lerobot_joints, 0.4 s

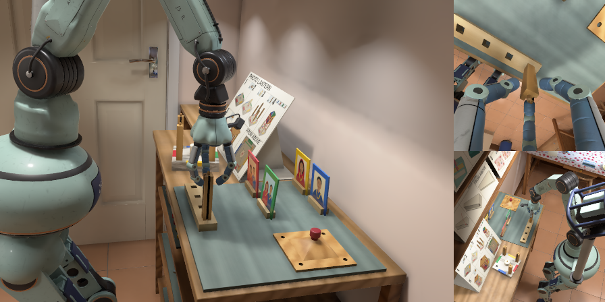R joints 31 19 123 6 33 53, 330 -207 137, 0 0 -100, 1 -100 0, 34, tips 0 -25 146, 22 13 147, -22 12 147. Torso joints 290. Base. Camera 127 -1054 533, 26 90 -35, 97 -25 6
{"j1.pos": 31.1, "j2.pos": 18.8, "j3.pos": 122.9, "j4.pos": 6.4, "j5.pos": 32.7, "j6.pos": 53.3, "grip.pos": 24, "thumb_x.pos": 0.0, "thumb_y.pos": -25.2, "thumb_z.pos": 146.3, "index_x.pos": 21.8, "index_y.pos": 12.8, "index_z.pos": 146.7, "middle_x.pos": -21.7, "middle_y.pos": 12.4, "middle_z.pos": 146.9, "t1.pos": 289.6, "forward.pos": 0.0, "left.pos": 0.0, "turn_left.pos": 0.0}

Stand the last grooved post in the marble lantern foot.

{"j1.pos": 31.1, "j2.pos": 19.6, "j3.pos": 123.1, "j4.pos": 6.6, "j5.pos": 31.6, "j6.pos": 53.1, "grip.pos": 22, "thumb_x.pos": 0.0, "thumb_y.pos": -23.2, "thumb_z.pos": 146.3, "index_x.pos": 19.7, "index_y.pos": 11.3, "index_z.pos": 146.7, "middle_x.pos": -19.2, "middle_y.pos": 10.9, "middle_z.pos": 146.9, "t1.pos": 289.6, "forward.pos": 0.0, "left.pos": 0.0, "turn_left.pos": 0.0}
